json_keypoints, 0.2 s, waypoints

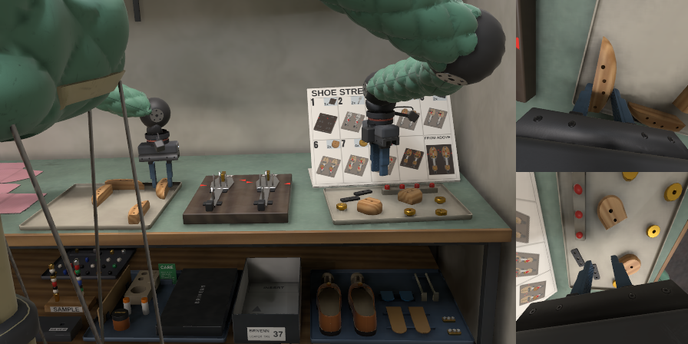R 852 -376 92, 0 0 -100, -77 -64 0, 33. L 781 243 27, 0 0 -100, -39 92 0, 34. Base. Camera -509 -623 507, 88 38 -29, 38 -92 -5
{"right": {"points": [852.0, -376.0, 211.7, 872.1, -358.7, 91.7, 831.3, -392.7, 91.7]}, "left": {"points": [780.4, 242.7, 147.3, 770.3, 267.7, 27.3, 791.4, 218.0, 27.4]}, "base": [0.0, 0.0, 0.000]}

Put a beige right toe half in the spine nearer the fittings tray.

{"right": {"points": [852.2, -375.7, 211.8, 872.3, -358.4, 91.8, 831.5, -392.3, 91.8]}, "left": {"points": [780.7, 242.7, 149.3, 772.1, 263.1, 29.3, 789.7, 222.5, 29.4]}, "base": [-0.1, 0.1, 0.001]}
